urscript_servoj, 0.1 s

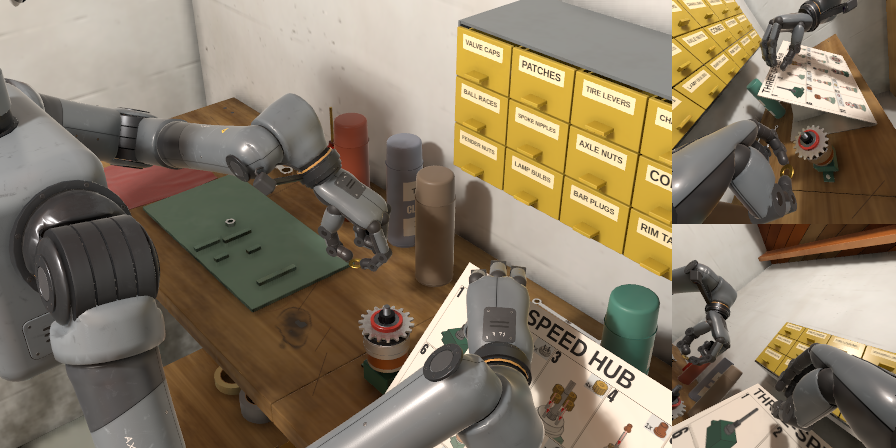R joints -10 22 41 120 109 -71 -56, 472 -359 1131, 62 55 -56, 40 39 83, 12, tips 17 32 124, 25 61 124, 6 61 124, -14 61 121. L joints 52 28 -58 117 46 -74 27, 463 -120 1064, 0 0 -100, -50 87 0, 6, tips 17 -29 108, 25 -59 110, 6 -45 67, -13 -41 60. Torso joints 754. Base. Camera -139 -918 1780, 48 68 -54, 80 -60 -5
servoj([-0.1820, 0.3815, 0.7102, 2.0995, 1.9019, -1.2417, -0.9831]) # right
rq_move(222) # right
set_thumb([0.017, 0.032, 0.124]) # right
set_index([0.025, 0.061, 0.124]) # right
set_middle([0.006, 0.061, 0.124]) # right
set_ring([-0.014, 0.061, 0.121]) # right
servoj([0.9012, 0.4866, -1.0065, 2.0484, 0.8027, -1.2948, 0.4665]) # left
rq_move(238) # left
set_thumb([0.017, -0.029, 0.108]) # left
set_index([0.025, -0.059, 0.110]) # left
set_middle([0.006, -0.045, 0.067]) # left
set_ring([-0.013, -0.041, 0.060]) # left
set_torso([0.754])
set_base([0.000, 0.000, 0.0000])

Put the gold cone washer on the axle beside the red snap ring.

set_thumb([0.017, 0.032, 0.123]) # right
set_index([0.025, 0.061, 0.125]) # right
set_middle([0.006, 0.061, 0.125]) # right
servoj([0.9536, 0.3657, -1.0503, 1.9650, 0.7316, -1.3151, 0.5634]) # left
rq_move(255) # left
set_thumb([0.018, -0.033, 0.106]) # left
set_index([0.025, -0.055, 0.108]) # left
set_base([0.000, 0.000, 0.0001])
